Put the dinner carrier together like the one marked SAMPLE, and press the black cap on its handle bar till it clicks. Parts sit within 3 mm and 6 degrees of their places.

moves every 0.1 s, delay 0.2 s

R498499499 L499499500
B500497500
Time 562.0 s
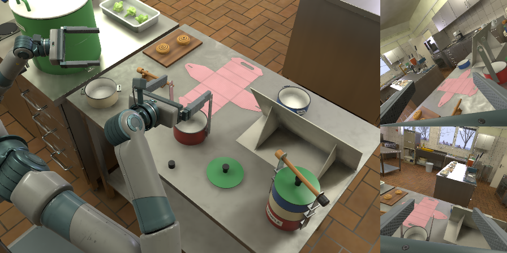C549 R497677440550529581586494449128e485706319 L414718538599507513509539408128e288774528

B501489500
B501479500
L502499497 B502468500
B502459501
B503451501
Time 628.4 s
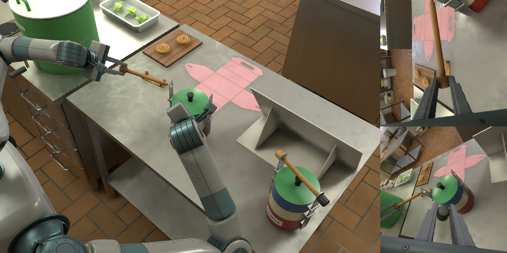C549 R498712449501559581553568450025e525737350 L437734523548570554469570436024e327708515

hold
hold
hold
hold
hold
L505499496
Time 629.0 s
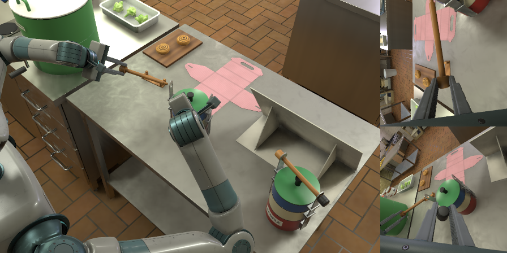C549 R499707449502559581548570448025e526735352 L436733523548569554469571436024e327708515

L510499494
L512499493
L511499493
L509499494
L509499494
L509499494
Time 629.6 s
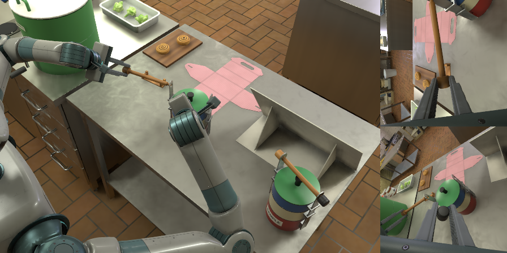C549 R499708449502559581548570448025e526735352 L441734521548569554469571436024e333709516

L509499494
R500499498
L502498497
hold
hold
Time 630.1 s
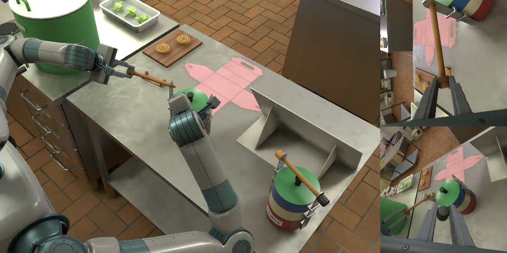C549 R499708449502559581548570448025e526735352 L444734519548569554469571436024e338710517

hold
hold
hold
L500500499
hold
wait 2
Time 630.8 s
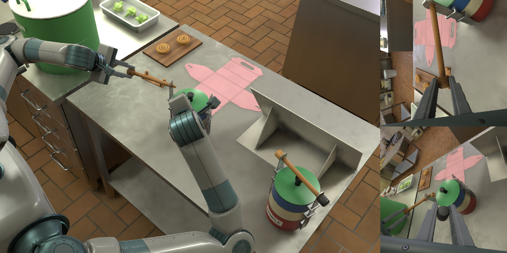C549 R499708449502559581548570448025e526735352 L444734519548569554469571436024e338710517

R505505502499501504500 L511499493
R510511507497502508500 L522499488
R517518512495504513500 L531499485
R522521516494505516500 L533499484
R524522519494506518500 L533499483
R525521521493506519500 L532499483
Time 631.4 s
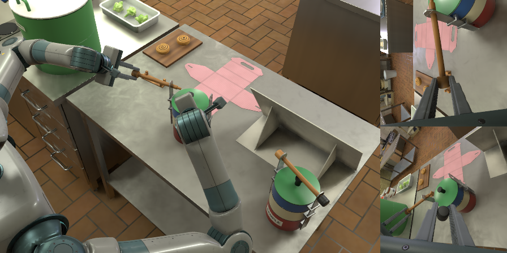C549 R503712452498563578539573443025e524737352 L452734516548569554469571436024e350712518

R527519523493506519500 L532499483e542501498
R529516525493506519500 L532499483
R529514526493507519500 L532498484
R529514527493507519500 L530499485
R528513526493507518500 L523499487
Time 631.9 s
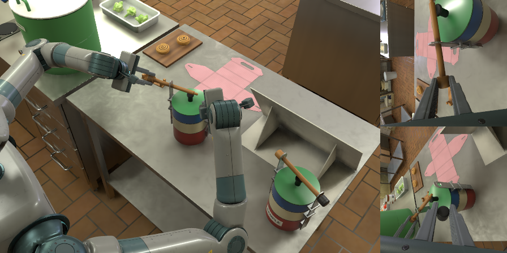C549 R515722463484568571511573432025e522737359 L467734509548569554470571436024e369713517

R528514524493507518500 L516499490
R525514520494506518500 L512499493e513498498
R522515515494506518500 L510499494e510494499
R518517510493506518500 L510498494500501499500e509490499
R516516507493507518500 L510498493e507491500
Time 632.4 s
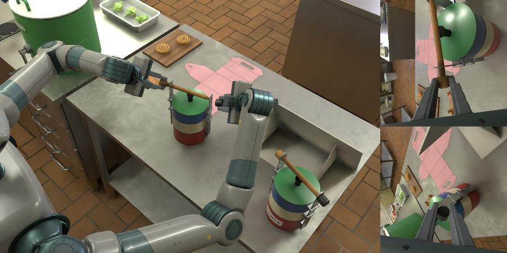C549 R528729474469569565483564425025e520732368 L476734504548569554470571436024e379712515

R506513507494505514500
R496509507496504510500
R493504505
hold
hold
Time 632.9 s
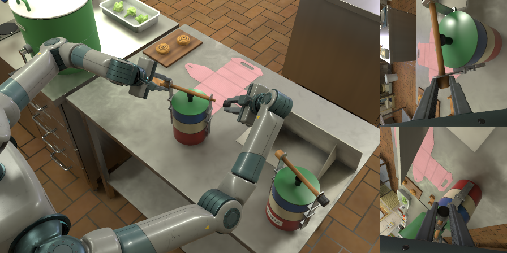C549 R532735478458566562463550422025e518730373 L479734503549569553469571436024e381710515

L500499499
hold
R498499499
R493498501
R487498503
R485498505
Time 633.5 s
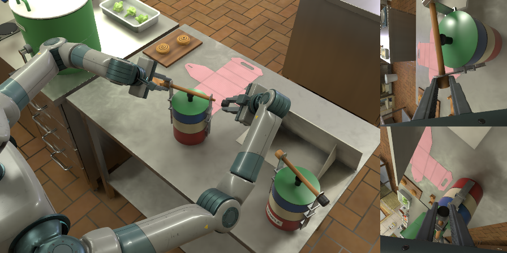C549 R531736479458566562463550422025e518730373 L479734503549569553469571436024e380710515

R485498505
R488499503500500501500
R491499502
R492499502
R493499502
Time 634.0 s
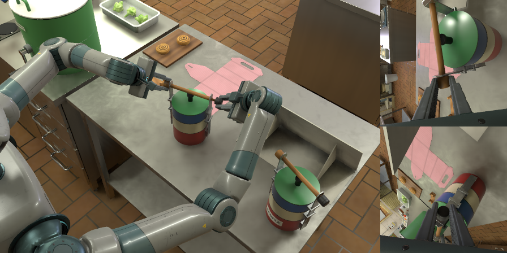C549 R525735481458566562463550422025e517732374 L479734503549569553469571436024e380710515

R494499501
hold
hold
hold
hold
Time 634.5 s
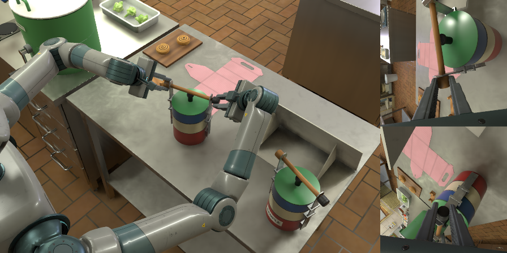C549 R523735482458566562462550422025e516732375 L479734503549569553469571436024e380710515

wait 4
R496498500
R494498501e496501505 L500499498
R493499501e495502506 L501499498
R493499501 L503499497
R492498502 L504499496
R491498502 L506499496500500500500
R492498502501499501500
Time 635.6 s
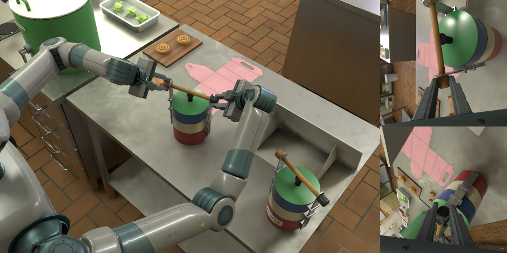C549 R522735483459567562462550422025e515733376 L479734503548569554469571436024e381710515

L505499495
R494499501 L503499496
R497499500 L502499496
R499499499 L500499497
R501498498 L499499498
hold
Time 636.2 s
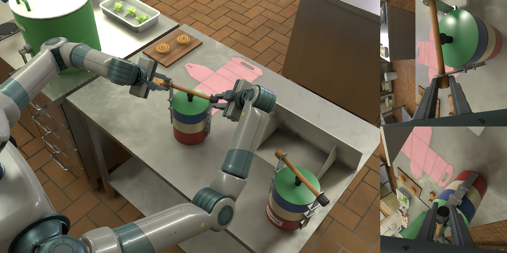C549 R522735483459566562463550422025e515733376 L479734503547569554469571436024e382710515

R501498498 L498499499
hold
hold
R500499498 L499498498
R499499499500500500525 L500499498500500500526
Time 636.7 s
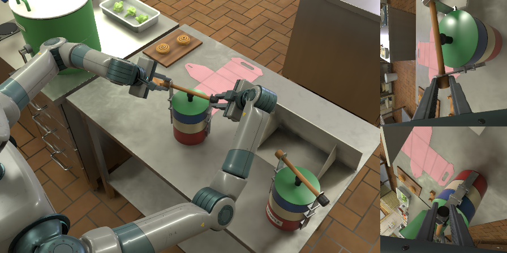C549 R522735483458566562463550422025e515733376 L479734503548569554470571436024e381710515

hold
hold
hold
R500497497 L499497498
R504490491 L494490492e499488502
R510482483 L488481485e499477503
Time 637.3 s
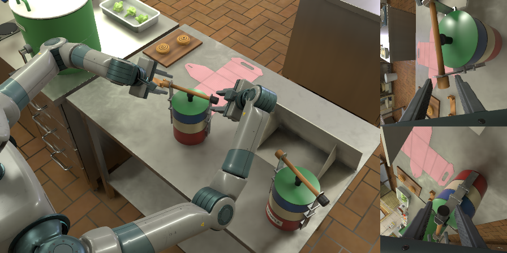C549 R522735483458566562463550422050e515733376 L479734503548569554470571436050e381710515

R515472476 L482471479e499463503
R517466472e507488495 L479464475e497450503
R518460471e514477490 L478458474e495436500
R517457472 L479455475e493430497
R516459475500500500500e518468485 L481459479e492438495
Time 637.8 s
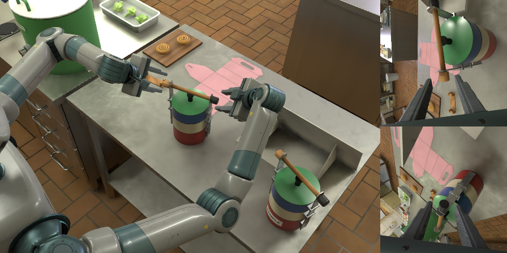C549 R528725474458566562463550422050e519728372 L473723496549569554470571437050e380691516

R512467479e515473486 L484466482e492451494
R507480487e510482490 L490480489e495471496
hold
L499498499
hold
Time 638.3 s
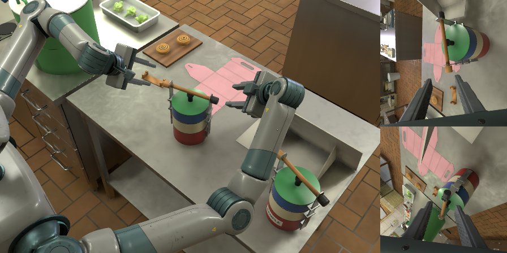C549 R534711465458566562463550422050e525718366 L466709488549569554470571437050e377671514

R499499499
L499498498
hold
L499498498
hold
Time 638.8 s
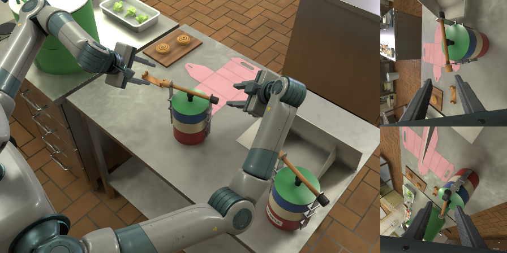C549 R534711466458566562463550422050e525717366 L466709488548569554470571436050e377671514

hold
hold
hold
hold
hold
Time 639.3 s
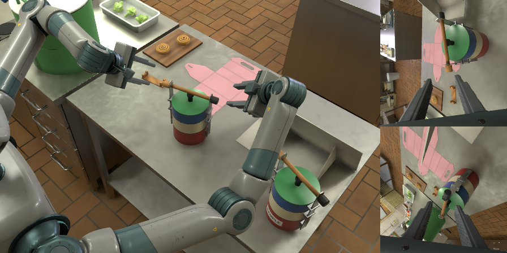C549 R534711466458566562463550422050e525717366 L466708488548569554470571436050e377671514

L499499499
hold
hold
hold
hold
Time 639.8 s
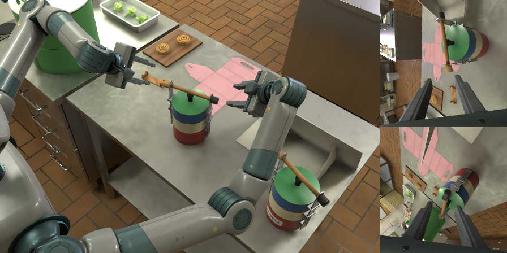C549 R534711466458566562463550422050e525717366 L466708488548569554470571436050e377671514

done
